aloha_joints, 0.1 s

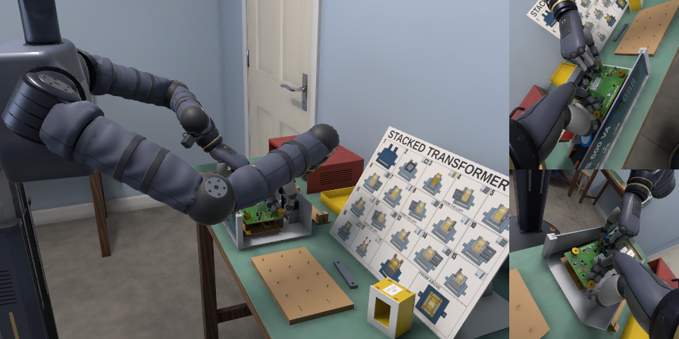R joints 57 21 -48 67 88 -99 -86, 543 -107 892, 0 0 -100, -54 84 0, 17, tips 13 30 124, 23 63 125, 5 61 124, -9 40 60, -22 39 54. L joints 66 31 -88 121 33 -75 67, 449 7 893, 0 0 -100, -90 45 0, 16, tips 15 -31 125, 23 -62 125, 6 -62 124, -9 -40 59, -21 -40 54. Torso joints 706. Base. Camera 244 -1077 1397, 22 90 -37, 97 -24 -2
[1.154, 0.539, -1.537, 2.104, 0.582, -1.309, 1.166, 0.17, 0.015, -0.031, 0.125, 0.023, -0.062, 0.125, 0.006, -0.062, 0.124, -0.009, -0.040, 0.059, -0.021, -0.040, 0.054, 0.992, 0.368, -0.846, 1.168, 1.530, -1.736, -1.498, 0.18, 0.013, 0.030, 0.124, 0.023, 0.063, 0.125, 0.005, 0.061, 0.124, -0.009, 0.040, 0.060, -0.022, 0.039, 0.054, 0.706, 0.000, 0.000, 0.000]

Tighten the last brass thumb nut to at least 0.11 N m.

[1.281, 0.535, -1.674, 2.101, 0.615, -1.239, 1.264, 0.16, 0.016, -0.032, 0.124, 0.024, -0.063, 0.125, 0.006, -0.062, 0.124, -0.009, -0.040, 0.059, -0.021, -0.040, 0.054, 0.991, 0.367, -0.846, 1.166, 1.530, -1.735, -1.500, 0.18, 0.013, 0.030, 0.124, 0.023, 0.062, 0.125, 0.005, 0.061, 0.124, -0.009, 0.040, 0.060, -0.021, 0.039, 0.055, 0.707, 0.000, 0.000, 0.000]
